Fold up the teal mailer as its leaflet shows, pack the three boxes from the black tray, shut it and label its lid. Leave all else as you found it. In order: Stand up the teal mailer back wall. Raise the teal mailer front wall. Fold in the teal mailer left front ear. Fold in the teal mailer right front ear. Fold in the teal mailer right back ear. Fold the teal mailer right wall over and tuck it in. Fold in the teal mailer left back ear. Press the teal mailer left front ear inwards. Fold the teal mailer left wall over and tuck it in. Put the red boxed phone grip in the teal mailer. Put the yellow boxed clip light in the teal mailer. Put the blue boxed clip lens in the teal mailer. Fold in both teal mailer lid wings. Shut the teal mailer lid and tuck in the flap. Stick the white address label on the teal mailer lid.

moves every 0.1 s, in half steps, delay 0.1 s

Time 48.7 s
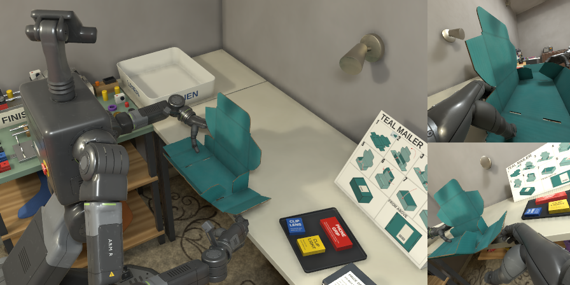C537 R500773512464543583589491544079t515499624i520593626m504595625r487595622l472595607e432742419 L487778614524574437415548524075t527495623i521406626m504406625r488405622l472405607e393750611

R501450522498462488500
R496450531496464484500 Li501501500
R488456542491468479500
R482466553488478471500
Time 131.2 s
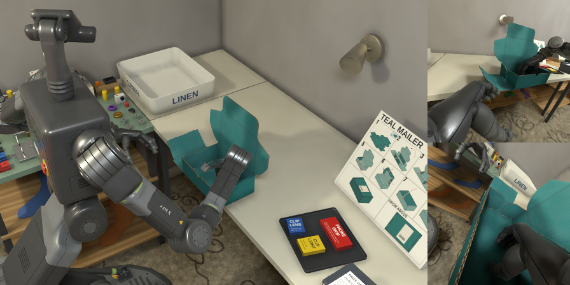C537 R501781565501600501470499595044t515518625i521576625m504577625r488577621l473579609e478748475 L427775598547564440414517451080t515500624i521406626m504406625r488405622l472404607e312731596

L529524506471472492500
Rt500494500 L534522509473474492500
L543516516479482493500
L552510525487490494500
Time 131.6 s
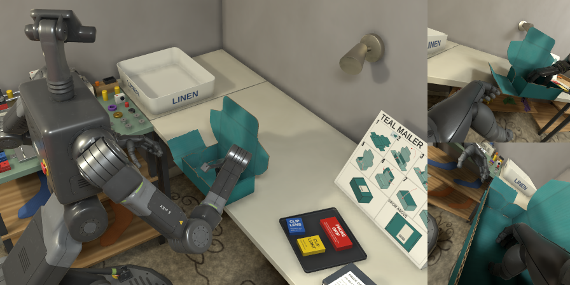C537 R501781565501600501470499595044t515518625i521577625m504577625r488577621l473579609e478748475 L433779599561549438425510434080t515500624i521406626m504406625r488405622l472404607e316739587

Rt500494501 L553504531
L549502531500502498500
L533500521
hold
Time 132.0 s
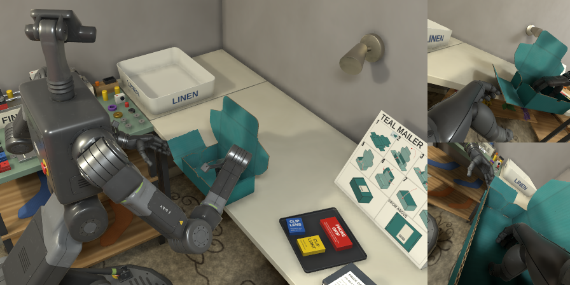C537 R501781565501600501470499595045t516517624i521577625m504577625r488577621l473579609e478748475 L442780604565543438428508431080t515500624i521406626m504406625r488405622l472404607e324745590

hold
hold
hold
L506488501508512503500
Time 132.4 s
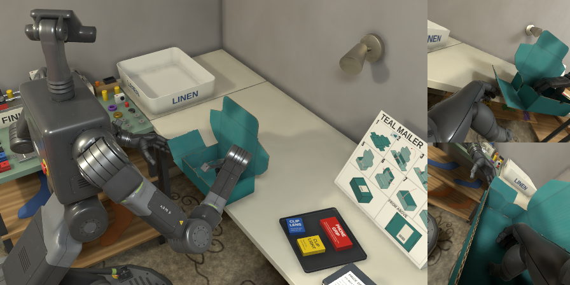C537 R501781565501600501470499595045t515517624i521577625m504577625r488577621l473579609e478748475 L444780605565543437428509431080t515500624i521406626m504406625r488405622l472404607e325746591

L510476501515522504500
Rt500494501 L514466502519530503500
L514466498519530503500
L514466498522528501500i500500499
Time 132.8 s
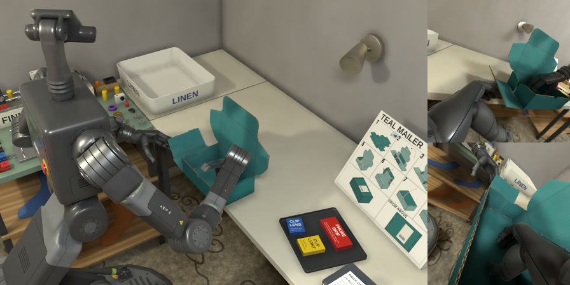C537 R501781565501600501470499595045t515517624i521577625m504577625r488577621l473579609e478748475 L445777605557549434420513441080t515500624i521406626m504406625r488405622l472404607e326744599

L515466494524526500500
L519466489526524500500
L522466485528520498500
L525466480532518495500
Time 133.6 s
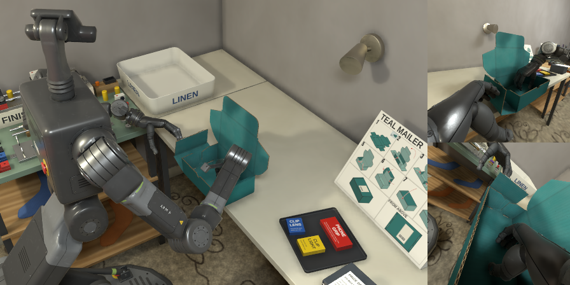C537 R501781565501600501470499595045t515517624i521577625m504577625r488577621l473579609e478748475 L450765602540570441408529472080t515500624i521406625m504406625r488405622l472404607e332739614

Li500499501
hold
hold
hold
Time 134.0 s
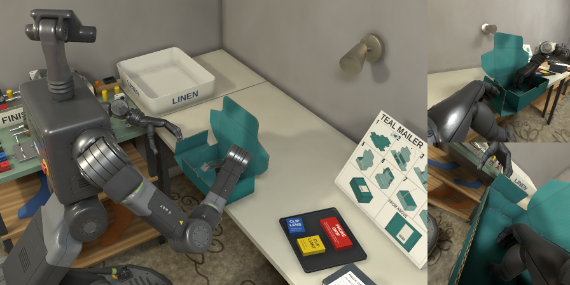C537 R501781565501600501470499595045t515517624i521577625m504577625r488577621l473579609e478748475 L450765601540571442408529473080t515500624i521406626m504406625r488405622l472404607e332739614

L506502499
Rt499494500 Li501499499
hold
L506500499
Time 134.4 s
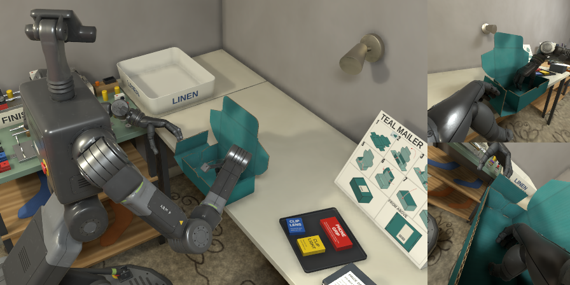C537 R501781565501600501470499595045t515517624i521577625m504577625r488577621l473579609e478748475 L450765601540571442408529473080t515500624i521406626m504406625r488405622l472404607e332739614

hold
Li501498500
hold
L495510509496498503500
L483524523488492504500i500499500
Rt499495502 L474538532479488505500
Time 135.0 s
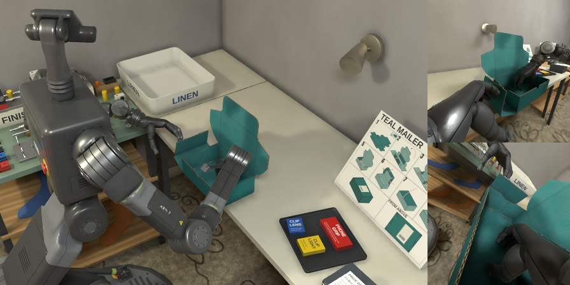C537 R501781565500600502470499595045t515517623i521577625m504577625r488577621l473579609e478748475 L450766602540570441408529472080t515500624i522405625m504406625r488405622l472404607e332739614

Rt499496502 L474546532474484504500
L485548518472482504500i500501500
L496548499472480502500
Rt500495501 L507546481472478500500
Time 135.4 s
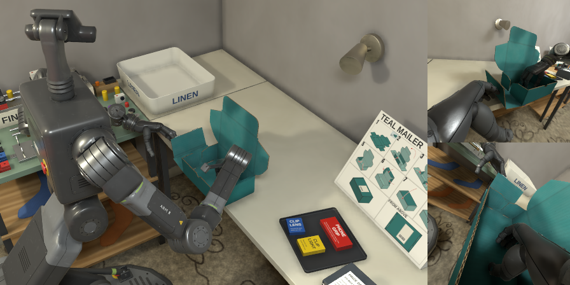C537 R501781565501600501470499595045t515517624i521577625m504577625r488577621l473579609e478748475 L445774607545562435411521459080t515500624i521404625m504406625r488405622l472404607e329740608

L512544474471476498500
L515522476480488501500
L516486486496506501500
L519458491512522502500i500501500
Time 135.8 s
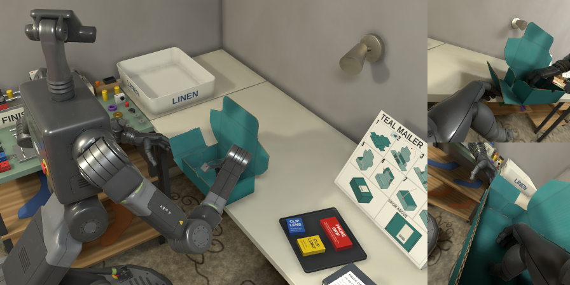C537 R501781565501600501470499595044t515518624i521577625m504577625r488577621l473579609e478748475 L446781603554549431418513445080t515500624i521405625m504406625r488405622l472404607e329746598

L521450491522528501500e514472571
L522456487529526502500e516472564
L521460481534522499500e515476550
L523466476538516494500
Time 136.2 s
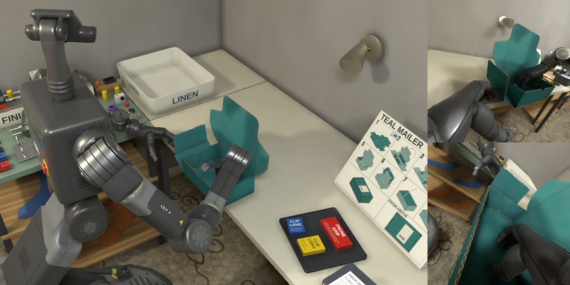C537 R501781565501600501470499595045t515517624i521577625m504577625r488577621l473579609e478748475 L449773601543558431410518459079t515500624i520407625m504406625r488405622l472404607e332742609

L524472472539510492500
L519480477531504493500i501499500
L512488486
hold
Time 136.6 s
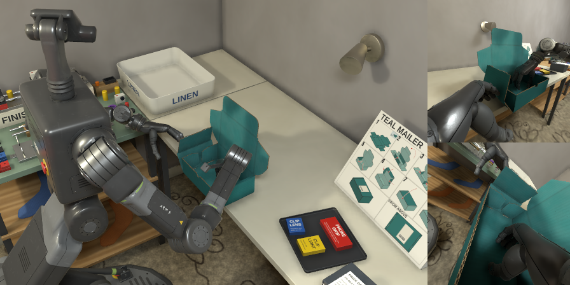C537 R501781565501600501470499595045t515517624i521577625m504577625r488577621l473579609e478748475 L453768597541572443409530472079t515500624i520406625m504406625r488405622l472404607e334740614

hold
Rt500494500 L506500497502500500500
L510496486512496498500i501499501
L514492474521490495500
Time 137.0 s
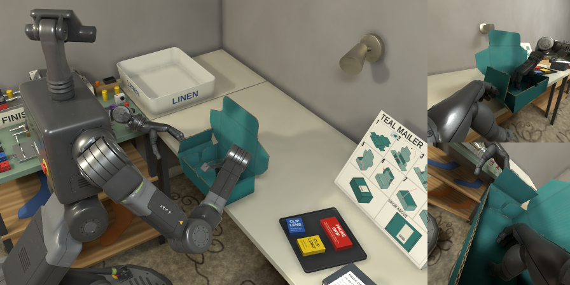C537 R501781565501600501470499595045t515517624i521577625m504577625r488577621l473579609e478748475 L453768597541573445409531473080t515500624i521406625m504406625r488405622l472404607e334741613

L519490465529484494500
L521490465529482494500i501499500
L521490463530480496500
L521492463528480498500i501500499
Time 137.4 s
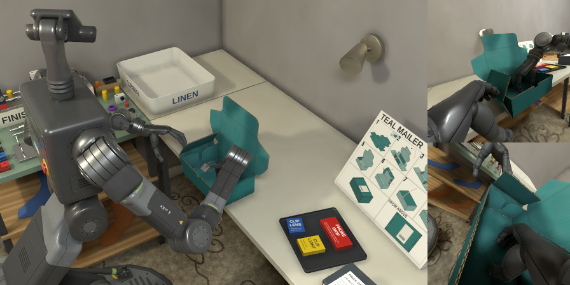C537 R501781565501600501470499595045t515517624i521577625m504577625r488577621l473579609e478748475 L456766592548579462413539471080t515500624i521405626m504406625r488405622l472404607e335749600

L520494459528478498500
Rt500495501 L520498457526478498500
Rt500496502i500499501 L522500454526476498500e522514361
L520500457524478498500i500501500e520502376
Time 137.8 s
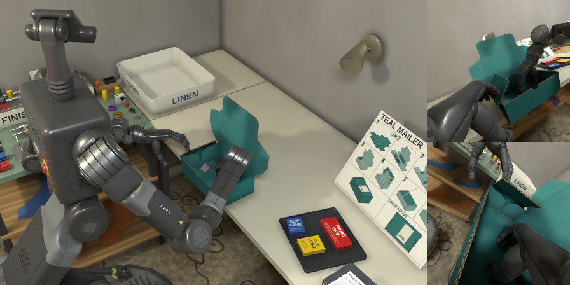C537 R501781565500600501470499595045t515517624i521577625m504577625r488577621l473579609e478748475 L459765585554582484418547466080t515500624i521405625m504406625r488405622l472404607e339757574

L514500472516484500500e512498419
Ri500499500 L508502489
hold
Rt500494501 Li500501500
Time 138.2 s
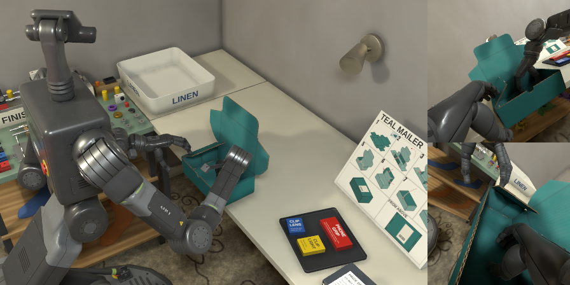C537 R501781564500600502470499595044t515518624i521578626m504577625r488577621l473579609e478748475 L461765579556583499423551462080t515500624i521405625m504406625r488405622l472404607e342757557

Ri500499499
Li500501501
hold
L503500504i500502501
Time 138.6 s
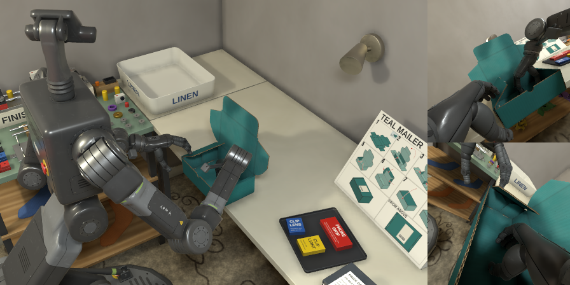C537 R501781565501600501470499595044t515518625i521576625m504577625r488577621l473579609e478748475 L462765580556583499423552463080t515500624i521405625m504406625r488405622l472404607e342757557

Rt499494500i500501500
hold
hold
Rt500494501
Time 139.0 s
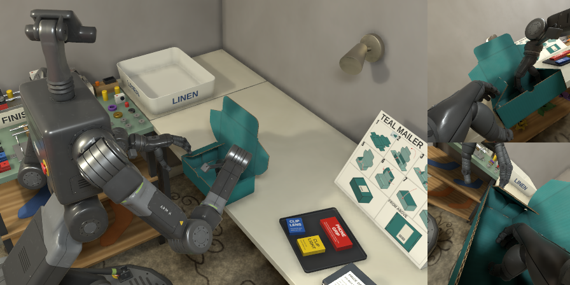C537 R501781565501600501470499595044t515517624i521577625m504577625r488577621l473579609e478748475 L461765580556583499423552463079t515500624i521406626m504406625r488405622l472404607e342757558

hold
L508500503502500502500t500494500i500504499m500505500r500505500l500504502
L521500507i500509499r500510500l500509503e518510524
L532498511501500504500t500494500m500505500r500504500l500506502e530516542
L537498515501498506500t500494500i500505500m500505500r500505500l500504501e536516551
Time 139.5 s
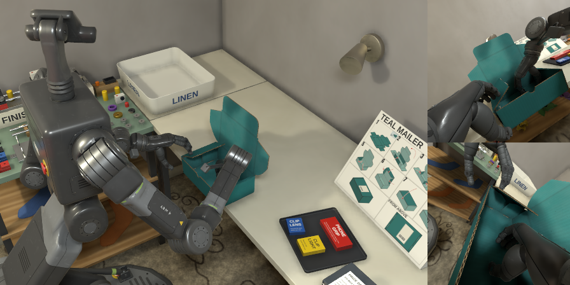C537 R501781564501600501470499595044t515518624i521577625m504577625r488577621l473579609e478748475 L463765581555583500423551463069t515496624i521412625m504410625r488412622l472410609e344758559

L537496515m500505500l500502500e538514549
Ri500500501 L534498513501498504500t500489500i500507500m500503500e536512549
L534502509503496510500t501477498i500513500m500506500e544512538
L533506501511492521500t500501500i500499500m500501500e557512518
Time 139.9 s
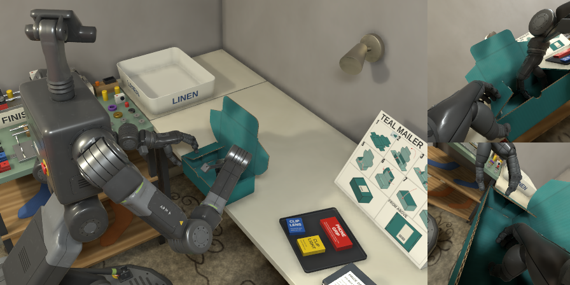C537 R501781565501600501470499595044t515517624i521576625m504577625r488577621l473579609e478748475 L470764583553585501422549462055t515487624i521418625m504415625r488415622l472413609e351761569

L529510494516488528500t500507500e570512508
Ri500501500 L527514488519488534500t500510500i500491500e577512515
Ri500502500 L524518484518490538500t500507500i500495500e583508530
L524518484516492538500t500502500i500499500e589502540
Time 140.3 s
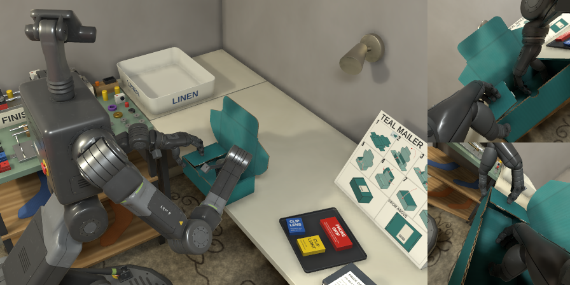C537 R501781565500600502470498595044t515517624i521576626m504577625r488577621l473579609e478748475 L474766582536592514416538461060t515491624i521415625m504416625r488415622l472413609e363763572

L524522482514496540500t500499500i500501500e592494547
L522528483510500541500e590488549
Rt499494502 L516530487506506542500e581484553
L510534497502512540500e561484546
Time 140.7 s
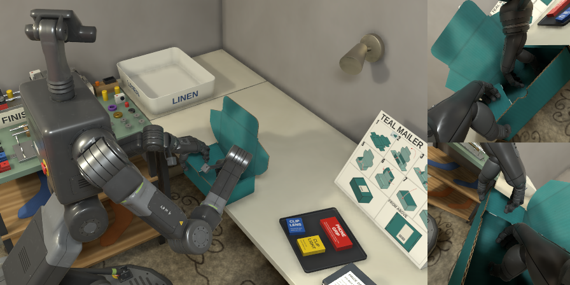C537 R501781564500600502470499595044t515518624i521577626m504577625r488577621l473579609e478748475 L477770579512597523410520462061t515491624i521415625m504415625r487414621l472413609e380763581

L503532506497522533500r500502500e535484547
Rt499492501i500499500 L496522511491532522500r500503500e507484564
R499530492 L490510514488538512500e486484573
Rt499492500 L486502512487540506500e473484567
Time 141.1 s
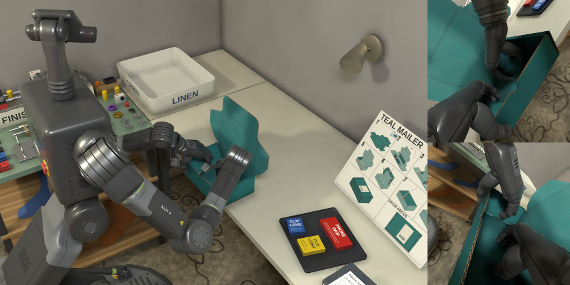C537 R501781564500600501470499595044t515518625i521577626m504577625r488577621l473579609e478748475 L476775580497597522403502477061t515491624i521415625m504416625r488414621l472413609e389760591

Rt499492500 L483500511486540504500
L481500509486542502500
R501528492 L481500509486542504500r499503501
Rt500492500 L483500511486540504500
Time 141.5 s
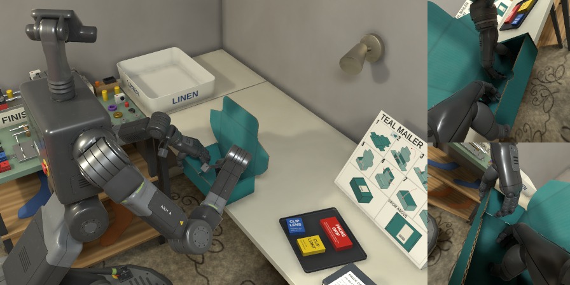C537 R501781565500600501470499595044t515517624i521577626m504577625r488577621l473579609e478748475 L473775581500599515400499503061t515491624i521415625m504416625r488414621l472413609e384756602

L488500514488540504500r499504501
Rt500492501i500500499 L494500517490540503500r500505500
R501528492 L499500520493542505500
L503498520493542505500
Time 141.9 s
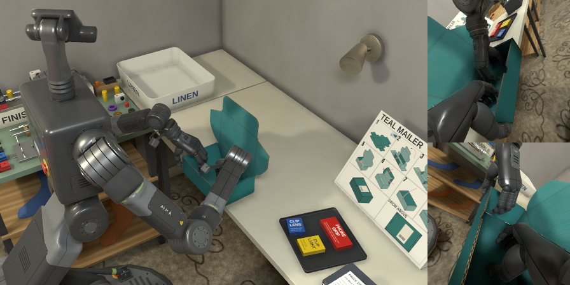C537 R501781565500600502470498595045t515517624i521576625m504577625r488577621l473579609e478748475 L471774584500600510405497530061t515491624i521415625m504416625r487414622l472413609e380752612

L503498518492534503500r500504500
hold
hold
Lr500503499
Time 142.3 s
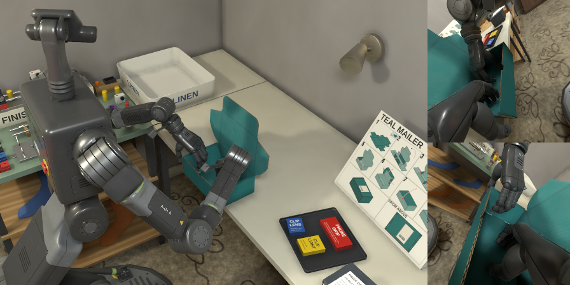C537 R501781565500600501470499595045t515517624i521577625m504577625r488577621l473579609e478748475 L471774586500600506412497548061t515491624i521415625m504416625r488416622l472413609e381748618

Ri500500501
L505500503498502500500t500497500i500503500m500503500r500501500l500503500
L510500513498516502500t500495500i500505500m500505500r499500500l500505500
L518498524497530505500t500495500i500505500m500505500l500505500
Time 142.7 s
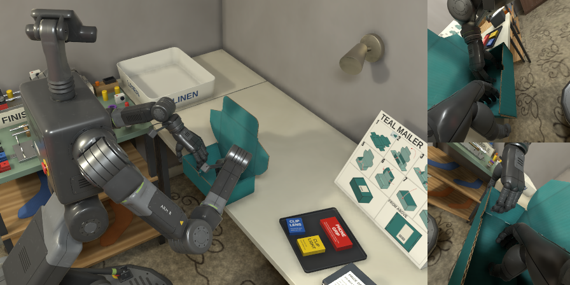C537 R501781565501600501470499595045t515517624i521577626m504577625r488577621l473579609e478748475 L471774586500600506413497549058t515490624i521417625m504417625r488416621l472415609e381748619

L523498531494538503500t500495500i500505500m500501500l500505500
L525498533496540501500t500496500i500505500l500505500
Rt499493501 L525498531503536493500t500496500i500505500m499500500l500505500
L522500527510532484500t499496500i500500501l500499500
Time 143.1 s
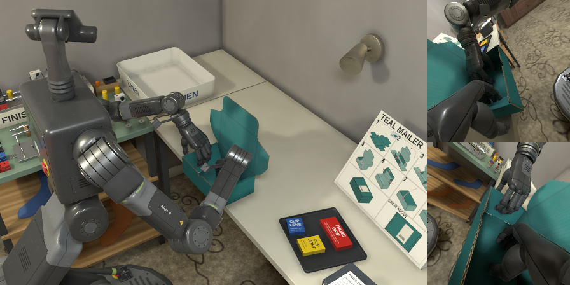C537 R501781565500600501470499595045t515517624i521577626m504577625r488577621l473579609e478748475 L475774592499600504428497569049t516484624i521422625m504418625r487416621l472422609e386743623

Ri500500499 L519502521516524473500t499496500i500499500l500498500
L517504518519516467500i500501500
L514504514521512465500t500497500i500501499
Ri500501500 L514506514523510464500t500497500i499500500
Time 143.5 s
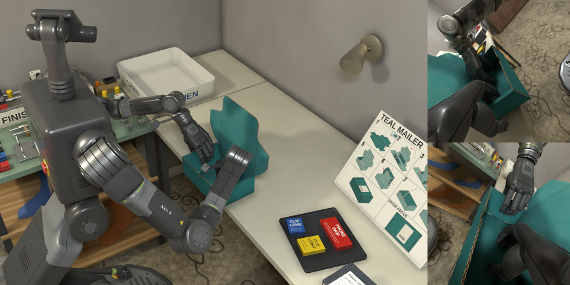C537 R501781565500600501470499595044t515517624i521576625m504577625r488577621l473579609e478748475 L478774596518597514439500579047t515480624i522419626m504418625r487416621l472421609e385742625

L514504512525510464500t500497500
L512506510525508466500t500497500i499500500
L509506509525508466500t500497500i500500499
L509506509525506466500i501500500
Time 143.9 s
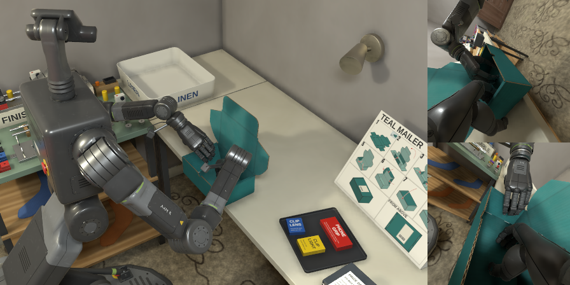C537 R501781565501600501470499595045t515517624i521577625m504577625r488577621l473579609e478748475 L481775598540588527444500583045t515477624i521416625m504418625r487416621l472421609e378743625

L509506509528506468500t500497500
Rt500493501 L507506509526506470500i500501500
L507506505517504479500t500498500i499501500
L505504503t500498500
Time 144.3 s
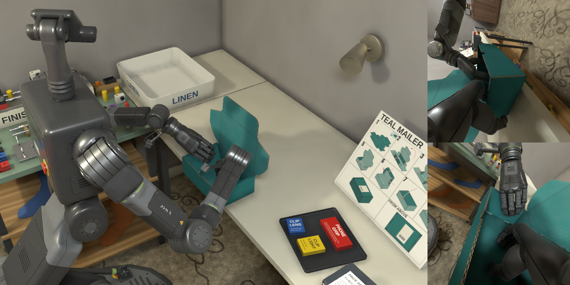C537 R501781565501600501470499595045t515517624i521577625m504577625r488577621l473579609e478748475 L483775600559571538447498585043t515474624i521413625m504418625r487416621l472421609e371745623

Lt500498500i500501500
Lt500498500
Lt500498500
Lt500498500
Lt500498500
Lt500498500
hold
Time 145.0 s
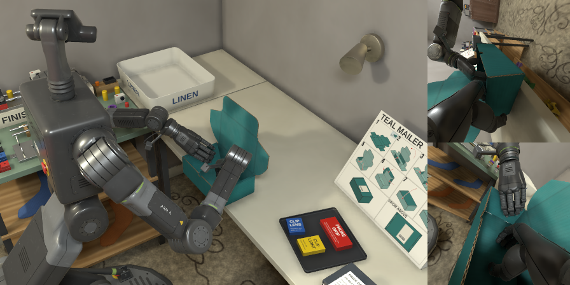C537 R501781565501600501470499595045t515517624i521577625m504577625r488577621l473579609e478748475 L483775601560569539447498585039t515469624i521412625m504418625r487416621l472421609e369745622

Lt500498500
hold
Lt500499499i500504501m500502500r501501500l500499500
Lt502482493i500514500m501507499r501503500
Lt504464481i499526497m501513497r501506500l500501500
Lt507456470i499532493m501516495r500508499l500502500
Lt505468477i499528493m500512496r500508499
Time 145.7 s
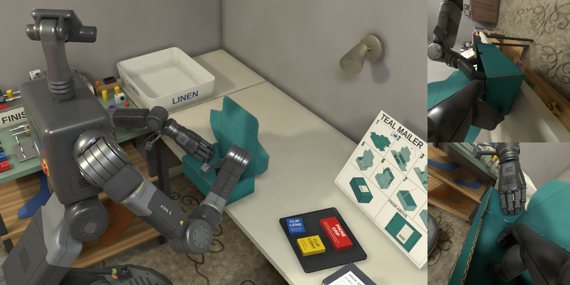C537 R501781565501600501470499595045t515517624i521577625m504577625r488577621l473579609e478748475 L483775600560570539447498585017t517454619i521420625m504423625r488419621l473420609e369745622

Rt500494501 Lt504472482i500526494m500513497r500507499l500503500
Lt503479488i500521496m500510498
Lt503477486i500520496m500510498r500504500l500503500
Lt504474482i499518495m500509498
